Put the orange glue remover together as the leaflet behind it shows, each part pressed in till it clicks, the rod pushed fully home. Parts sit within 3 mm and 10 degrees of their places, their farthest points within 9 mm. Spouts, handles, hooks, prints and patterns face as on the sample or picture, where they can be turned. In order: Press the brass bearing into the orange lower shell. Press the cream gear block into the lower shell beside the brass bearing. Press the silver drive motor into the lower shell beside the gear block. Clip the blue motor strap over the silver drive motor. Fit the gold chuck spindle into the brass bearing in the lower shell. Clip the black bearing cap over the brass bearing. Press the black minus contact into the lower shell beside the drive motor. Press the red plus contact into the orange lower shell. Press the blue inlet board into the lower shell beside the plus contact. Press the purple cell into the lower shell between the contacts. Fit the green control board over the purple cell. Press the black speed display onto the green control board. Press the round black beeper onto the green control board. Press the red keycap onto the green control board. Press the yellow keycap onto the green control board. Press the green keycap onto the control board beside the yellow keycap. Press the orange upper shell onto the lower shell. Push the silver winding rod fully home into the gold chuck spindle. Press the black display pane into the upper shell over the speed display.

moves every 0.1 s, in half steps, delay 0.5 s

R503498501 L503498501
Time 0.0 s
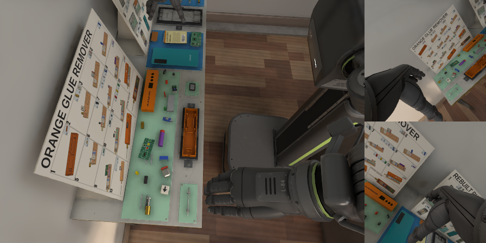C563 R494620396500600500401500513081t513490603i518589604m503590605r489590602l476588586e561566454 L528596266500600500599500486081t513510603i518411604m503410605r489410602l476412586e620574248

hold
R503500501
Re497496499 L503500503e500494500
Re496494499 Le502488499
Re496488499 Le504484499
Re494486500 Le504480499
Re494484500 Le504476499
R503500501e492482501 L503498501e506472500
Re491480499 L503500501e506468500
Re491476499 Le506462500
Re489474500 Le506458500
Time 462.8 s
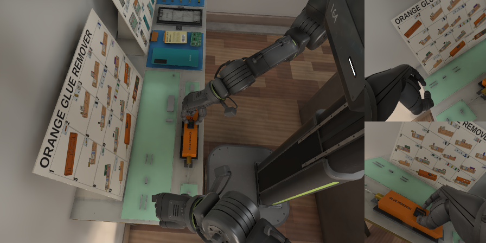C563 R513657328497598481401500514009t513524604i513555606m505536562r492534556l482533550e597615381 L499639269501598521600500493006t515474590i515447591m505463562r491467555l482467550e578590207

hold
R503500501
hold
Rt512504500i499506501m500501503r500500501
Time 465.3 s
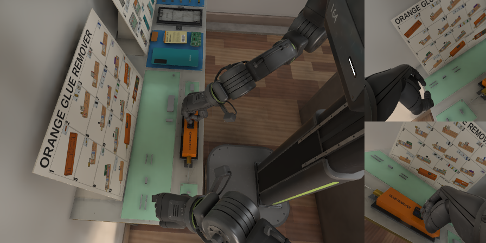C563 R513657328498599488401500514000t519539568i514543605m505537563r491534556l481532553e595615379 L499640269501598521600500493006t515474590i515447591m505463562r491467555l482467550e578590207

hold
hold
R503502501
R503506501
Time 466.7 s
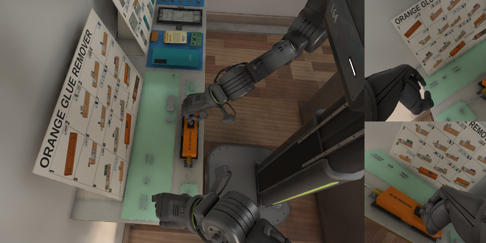C563 R513658328498599488401500514000t518537568i515540604m505537562r491534556l481532551e595615379 L500639269501598521600500493006t515474590i515447591m505463562r491467555l482467550e578590207

Ri499504502
hold
hold
R504514501i500503501
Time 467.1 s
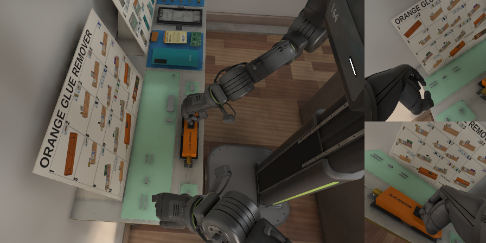C563 R512659328498599488401499514000t518537568i515539604m505537562r491534556l481532551e595615379 L500640269501598521600500493006t515474590i515447591m505463562r491467555l482467550e578590207

R503516501
R503520501
R504522501i499503501
hold
hold
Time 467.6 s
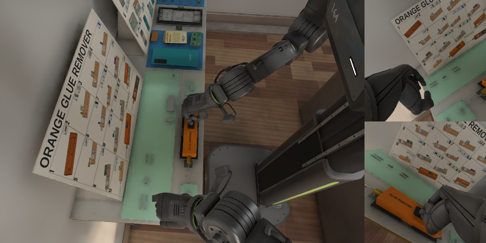C563 R513659328498599488401499514000t518537568i515539604m505537562r491534556l481532551e595615379 L500639269501598521600500493006t515474590i515447591m505463562r491467555l482467550e578590207

Ri499504501
Ri499505501
hold
Ri499507502
hold
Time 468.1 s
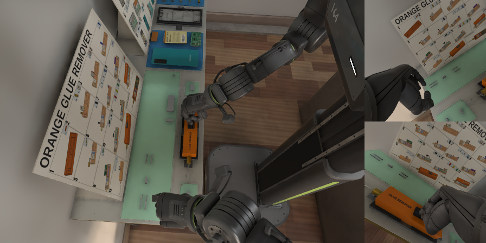C563 R512659329497599488401499514000t518537568i515538604m505537562r491534556l481532551e595615379 L500639269501598521600500493006t515474590i515447591m505463562r491467555l482467550e578590207

Ri499502501
R506518500i500501501
Ri500499500
Ri499502501
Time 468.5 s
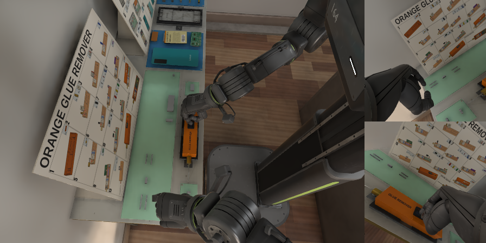C563 R512659329497599488401499514000t518537568i515539603m505537562r491534556l481532551e595616379 L500639269501598521600500493006t515474590i515447591m505463562r491467555l482467550e578590207

Ri500501501
Ri500498500
Ri500499500
Ri501497499
Ri501496498
Ri501496498
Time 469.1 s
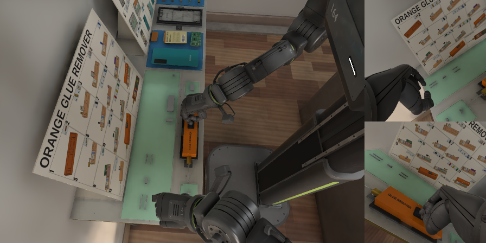C563 R512659329497599488401499514000t518537568i515538603m505537562r491534556l481532551e595616379 L500639269501598521600500493006t515474590i515447591m505463562r491467555l482467550e578590207

hold
R510516499i500496498
hold
Ri501496498
hold
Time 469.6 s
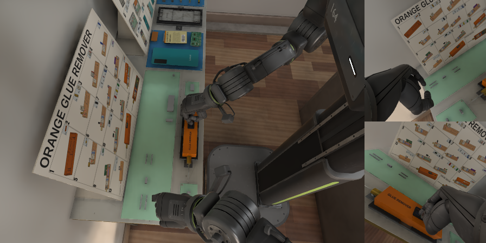C563 R512659329497599488401499514000t518537568i516536603m505537562r491534556l481532551e595616379 L499639269501598521600500493006t515474590i515447591m505463562r491467555l482467550e578590207

Ri501496498
hold
hold
Ri499501501
Ri499502501
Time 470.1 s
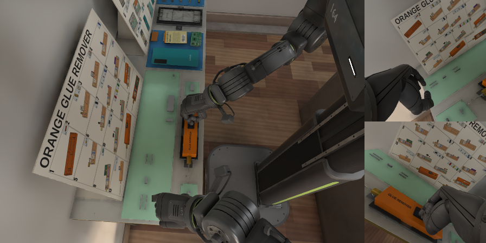C563 R512660329498599488401499514000t518537568i516533601m505537562r491534556l481532551e595616379 L499639269501598521600500493006t515474590i515447591m505463562r491467555l482467550e578590207

hold
hold
Ri499502501
hold
hold
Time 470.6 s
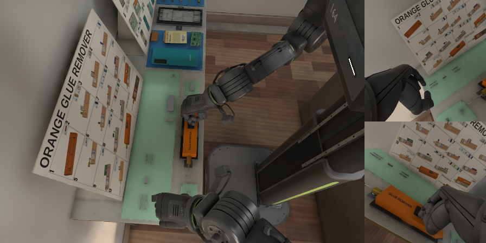C563 R512660328498599488401500514000t518537568i516531600m505537562r491534556l481532551e595616379 L499639269501598521600500493006t515474590i515447591m505463562r491467555l482467550e578590207

hold
hold
hold
Ri499502501
hold
Ri499503502
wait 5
Ri498504502
hold
hold
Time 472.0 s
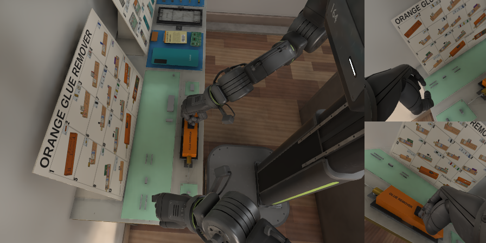C563 R512660328498599488401500514000t518537568i516531601m505537562r491534556l481532551e595616379 L500639269501598521600500493006t515474590i515447591m505463562r491467555l482467550e578590207

hold
Ri498505502
hold
Ri498506502
Ri497507503
Ri497508503
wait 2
Ri497507503
Ri497506503
hold
R503504503
R504492505i498506503
R503476516500500500500i498505502
R500460532
R496450561498498501500i499502501
R492448592496496501500i499502501e501482582
